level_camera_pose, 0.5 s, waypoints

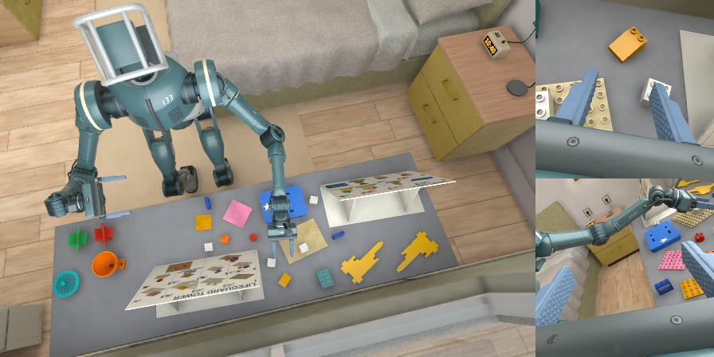R -504 955 312, 97 11 20, 16 30 -94, 110. L 40 1194 143, 6 61 -79, -100 0 -8, 54. Base. Camera 1256, -2 93 36, 100 2 0
R374739328597511520516530406110 L510799286506561421400500492054 B500500500

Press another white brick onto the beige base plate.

L499798282491557418401500511054
